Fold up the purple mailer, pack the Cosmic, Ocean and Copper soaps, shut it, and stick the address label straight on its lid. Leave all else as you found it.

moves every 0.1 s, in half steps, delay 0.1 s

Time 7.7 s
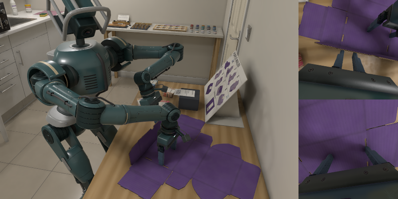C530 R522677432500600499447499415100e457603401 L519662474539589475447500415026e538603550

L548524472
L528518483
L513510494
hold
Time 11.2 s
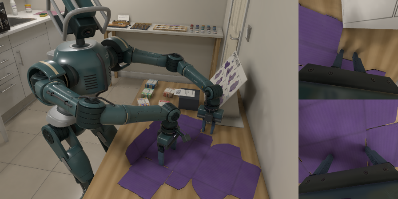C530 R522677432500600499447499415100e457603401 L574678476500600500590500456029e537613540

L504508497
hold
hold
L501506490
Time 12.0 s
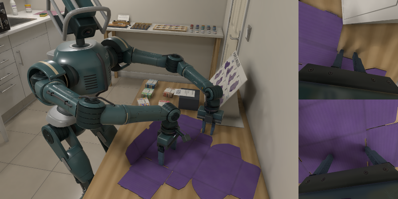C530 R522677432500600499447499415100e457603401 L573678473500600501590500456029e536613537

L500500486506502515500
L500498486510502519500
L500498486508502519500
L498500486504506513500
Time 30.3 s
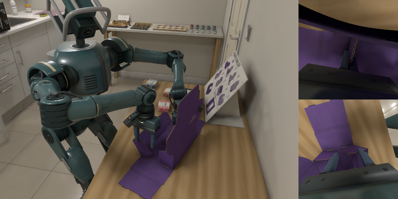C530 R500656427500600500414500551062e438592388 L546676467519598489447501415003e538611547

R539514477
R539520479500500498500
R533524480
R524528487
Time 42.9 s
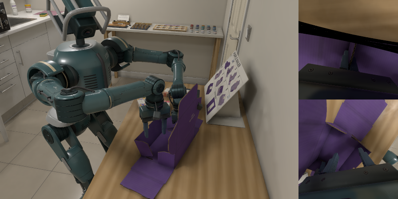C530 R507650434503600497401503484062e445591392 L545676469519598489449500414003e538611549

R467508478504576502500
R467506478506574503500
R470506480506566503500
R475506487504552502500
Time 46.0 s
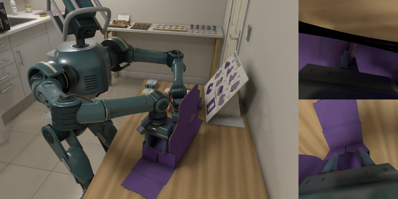C530 R509659422499600501412498548063e443595390 L546676469520597490449501414003e538611549

L502502498500500500500
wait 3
L502502498500500500523
hold
hold
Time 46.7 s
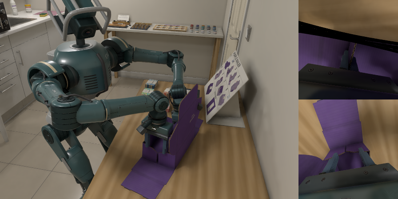C530 R509659422499600501412498548063e443595390 L546676469520597490449501414012e538611549

hold
hold
hold
L502502500500500502500
L498492502501500506500
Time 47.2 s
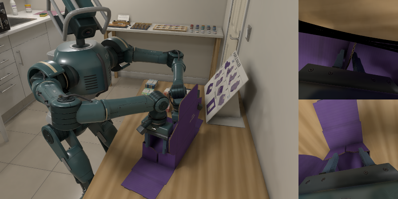C530 R509659422499600501412498548063e443595390 L546675469520597489449501414026e538611549

L495476505501500508500
L495436505503498506500
L497402508503496506540
L501400510503490508540
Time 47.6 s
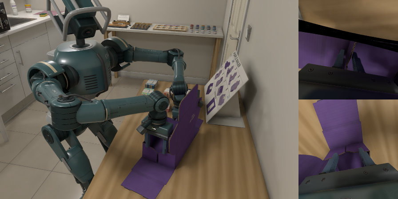C530 R509659422499600501412498548063e443595390 L544666470516598491450500414026e538606550

L503422521503480510540
L508454535503458510534
L512480550502438512500
L515496558502428514500
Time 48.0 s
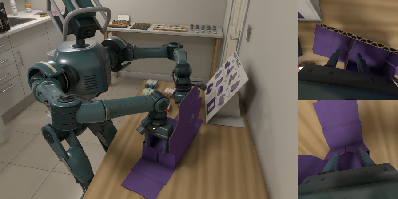C530 R509659422499600501412499548063e443595390 L545651476511599495470498405058e538601554

L516500563500426514500
L520506565500424512500
L524512566501422510500
L534522569501422508500
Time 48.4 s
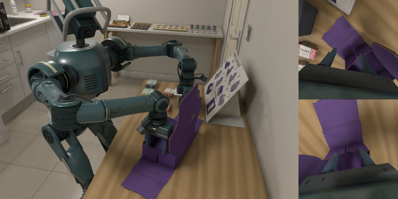C530 R509659422499600501412499548063e443595390 L549651489503600499523498403070e537602565

L541530572499424506500
L549538573499428504500e485512557
L550544569500434502500e483510552
L543554560500444502500e485514542
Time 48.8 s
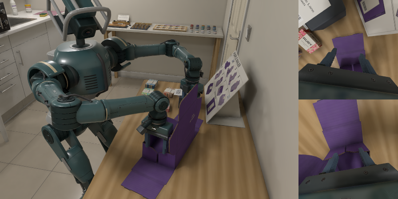C530 R509659422499600501412499548063e443595390 L557657504500600500570499428070e534605577

L534564551500454502500
L522570531500472500500
L511570511500488500500
L504554501
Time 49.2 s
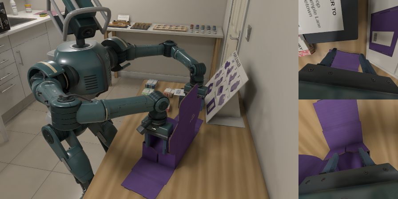C530 R509659422499600501412499548063e443595390 L563670513500600500587500450070e533609582

L502536498
L502526498
L502524498
L502516498
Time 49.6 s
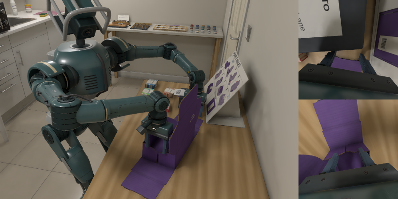C530 R509659422499600501412499548063e443595390 L563678513500600499587500451070e533611581

hold
hold
hold
hold
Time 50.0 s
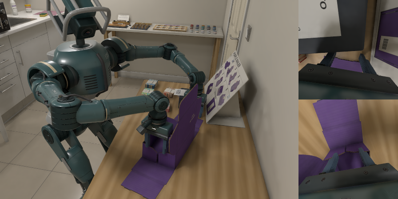C530 R509659422499600501412499548063e443595390 L563678513500600500587500451070e533611581

R502528496 L497510494500496498500
R502532496 L492508487500494498500
L486506482498492500500
L484504480498492502500
L492502485499494504500
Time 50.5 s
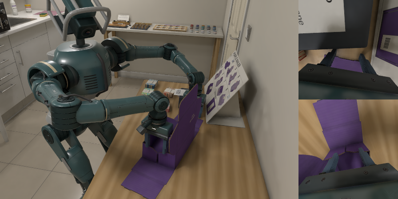C530 R509659422499600501412498548063e443595390 L562678512500600501589500454070e533611580

L496498487503498508500
L496496487502498512500
L496496487502500512500
L496498485501502508500
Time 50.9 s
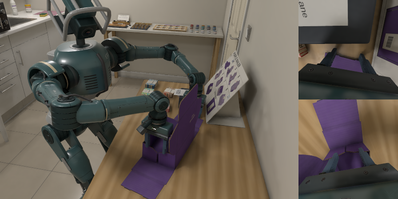C530 R509659422499600501412498548063e443595390 L561677512495600504590506456070e534611577

L496498483499504504500
L496500483498506504500
L496500483496508503500
L498500488496512503500
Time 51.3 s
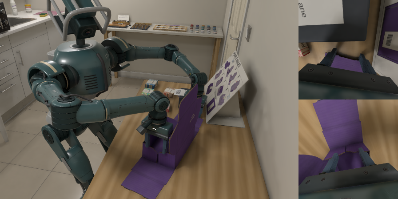C530 R509659422499600501412498548063e443595390 L561677511493600506587509452070e535611576

L499498490494516503500
L499484490487518504500
L498466488479520505500
L496452483469524504500
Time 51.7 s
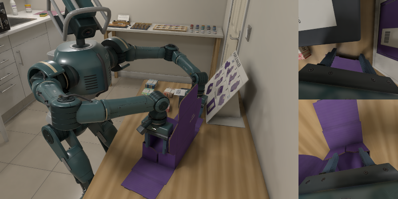C530 R509659422499600501412498548063e443595390 L561675511492600501582507444070e534611578

L496448481465528504500
L495450479463530503500
L495454475462530501500
L494458471462530497500
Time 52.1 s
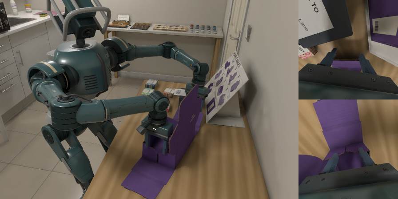C530 R509659422499600501412499548064e443595390 L561664508488597479571494430070e531610586

L492460467462530495500
L489462460463528493500
L489466458463526491500e492496515
L483468458465526488500e492500513
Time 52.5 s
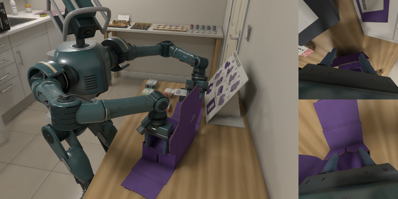C530 R510659422499600501412499548064e443595390 L559656502485589456556471422070e529610590

L478468455468526482500e492500513
L472474448473528476500e498504504
L471478440477528473500
L470488434484526470500
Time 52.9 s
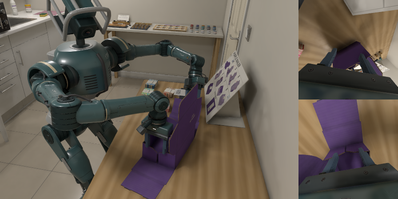C530 R509659422499600501412498548063e443595390 L553650492487579441534448422070e528611591

L469496429488526468500
L458510420494530467500
L446526415502536466500
L457532422509532463500
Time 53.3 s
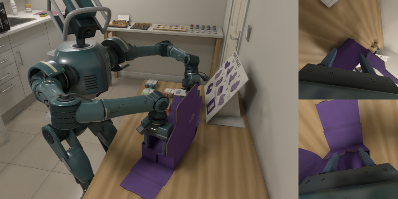C530 R509658421498600499412499548061e443595390 L551646483496575434513435425069e529611590

L484518452509524461500
L489522460515522462500
L490528465519520464500
L494532471522518467500
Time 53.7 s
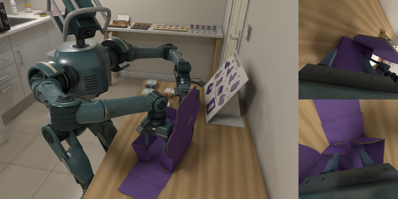C530 R510659423503600498412503548061e442595390 L544651469506580440477442422070e535611576

L499532478522516473500
L502524488516510484500
L502514496
hold
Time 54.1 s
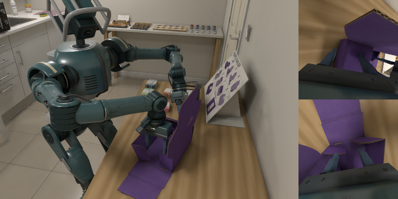C530 R510659423503600498412504548061e442595390 L543654465514584447461456419070e536611569

hold
R495522495505500511500
R493516495506498513506
R491508493508500515500
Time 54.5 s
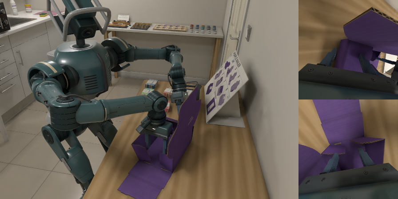C530 R510659423502600499412502548061e442595390 L543655465514584447461456419070e536611569

R493504493508500515512
R493498493508502517500
R493498493508502517515
R493498493508500515500
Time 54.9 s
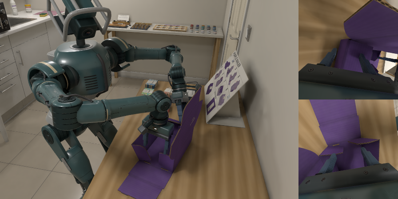C530 R509657422493600504412492547080e443595391 L543655465514584447461456419070e536611569

R491500493506496513513
R489504491505492509500
R489508489503490504505
R490510487501492504500
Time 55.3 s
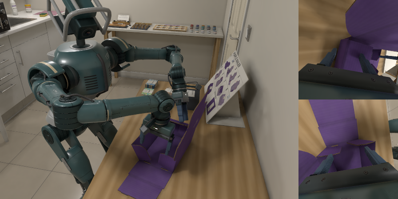C530 R507655420488599507410486542101e443595391 L543655465514584447461456419070e536611569

R491510489501494504500
hold
L504508502
hold
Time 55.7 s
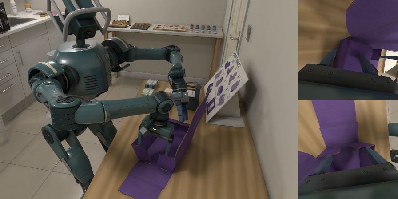C530 R506655419488599507409486540101e443595390 L543655465514584447461456419070e536611569

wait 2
R496514498498500498500
R497518496495500493500
R497520496495500491500
R498520498497502494496
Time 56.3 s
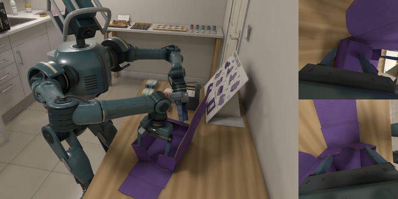C530 R506656419494600503408493539101e440595389 L543655465514584447461456419070e536611569

R501520496
R502520496500502502485
R504522497
R504524499500502502485
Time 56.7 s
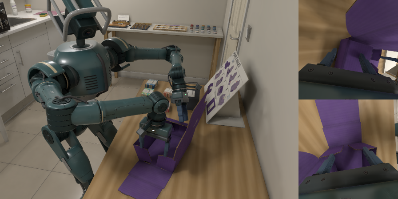C530 R507657418495600503409495540086e440595389 L543655465514584448461456419070e536611569

R506526497500502500500
R504526497498504498483
R504528497497504494500
R504528499497504494487
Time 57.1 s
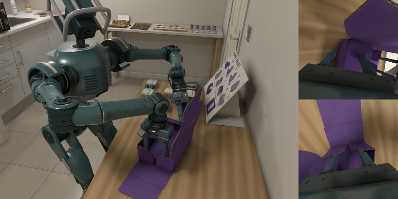C530 R509658417498600501409498542058e441596389 L543655465514584448461456419070e536611569

R502532498499504496500
R500532500
R498532500500502502500
hold
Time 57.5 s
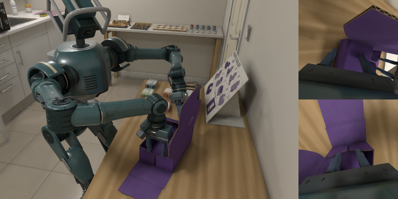C530 R509659417502600499410502543046e440596389 L543655465514584448461456419070e536611569

hold
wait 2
L497514490513502494500
L491524479524506487490
L485532472530506484500
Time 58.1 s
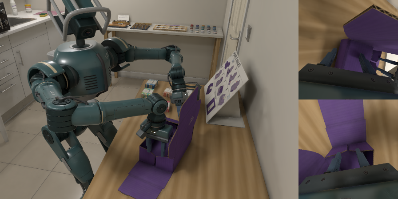C530 R509659417502600499410502543046e440596389 L542655465515585450460459418070e537611567

L489536478532504484485
L494540487530502488500
L499544494529502492500
L502546498525500493497
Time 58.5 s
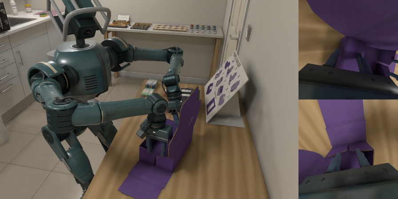C530 R509659417502600499410502543046e440596389 L539662460525592469453483413054e538609550

L506542501519500494493
L507540505515498496500
L507536505510500497494
L505534505508500497500
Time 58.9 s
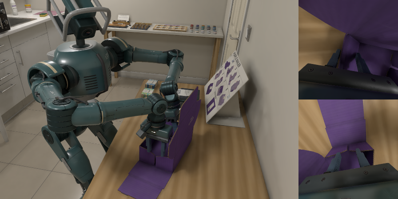C530 R509659417501600499410502543046e440596389 L540670461529594480452496412043e538610545

L507530505506500497496
L507520507
L509508511502500500473
L510502513
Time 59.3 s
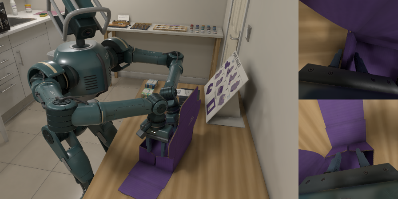C530 R509659417501600499410502543046e440596389 L541674463530594483452500412034e538612545

L510500513
L509500509
L507500505500498500500
L506500503500498500488
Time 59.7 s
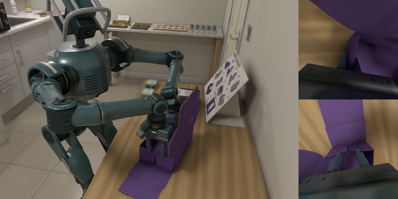C530 R509659417501600499410502543046e440596389 L541674464530594483452500412012e538612547

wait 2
L506500501
L506502501498500502497
L506510501
L506518501
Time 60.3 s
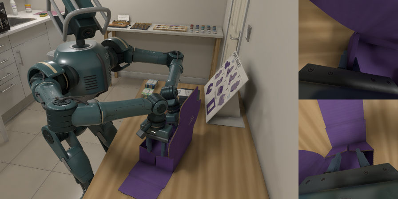C530 R509659417502600499410502543046e440596389 L541674465531594484453501412009e538611546

L506526501498502502509
L506534501e499508504
L506530503
hold
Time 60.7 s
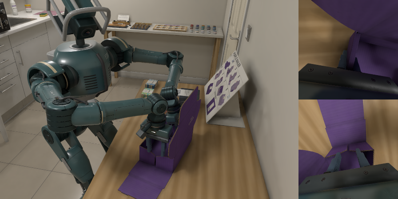C530 R509659417502600499410502543046e440596389 L541675464530594484453500412010e538611546

hold
L506532503
L506536503
L506540503
L508544503
hold
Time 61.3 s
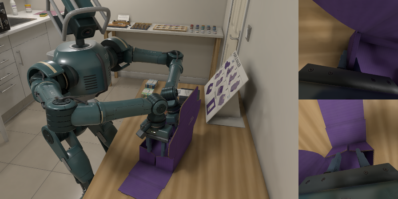C530 R509659417502600499410502543046e440596389 L541676464530594484453500412010e538611546

hold
L508524501498500498492
L508508501
L508502501498500498500
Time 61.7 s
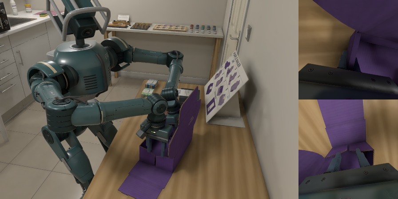C530 R509659418502600500410502543046e440596389 L541676465529594485452501412009e538611546

L508502501498500498504
L508512501
L508524501
L508534501496500498500
L508544501
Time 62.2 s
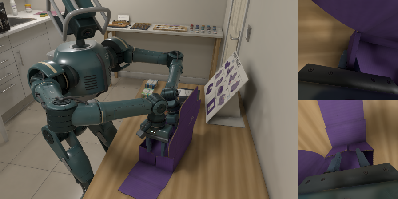C530 R509659418502600500410502543046e440596389 L541676465529594485452501412009e538611546

L508548501
L508552501
hold
hold
R495508493501504504500 L508548501498500498490
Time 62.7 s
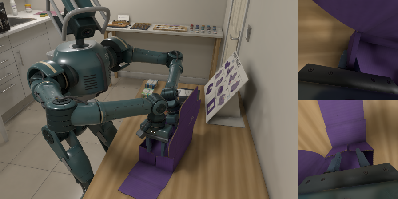C530 R509659418502600499410502543046e441596389 L541676465529594485452500412009e538612546

R491484489501506504524 L508542501
R486468480 L508538501
R484458466500504500500 L508534501
R473476440500504500500e454486478 L508532501
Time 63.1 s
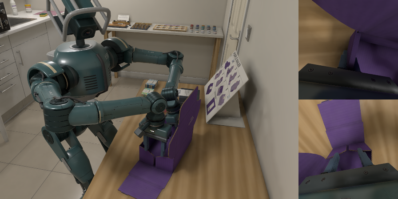C530 R507654415500600500411501546066e436594387 L541676465529594484452500412009e538612546

R462494417e441492472
R453506397500502502500
R448512389
R450530389
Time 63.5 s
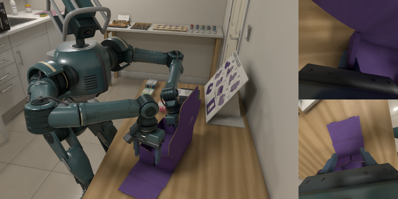C530 R498652397500600500412501548070e423594381 L541676465529594484452500412009e538611546

R455550397500500500500
R468566419
R479574445
R492576471
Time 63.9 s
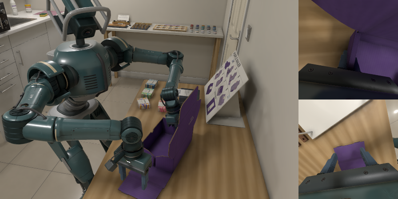C530 R488662378500600500412500548070e414600379 L541676465529594484452500412009e538611546

R498572488
R502554496
R504536501
R504526501
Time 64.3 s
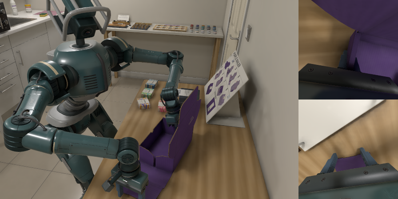C530 R487675376500600500412500548070e414604378 L541676465529594484452500412009e538611546

R502524500e504502501
R502516498
R504510499
hold
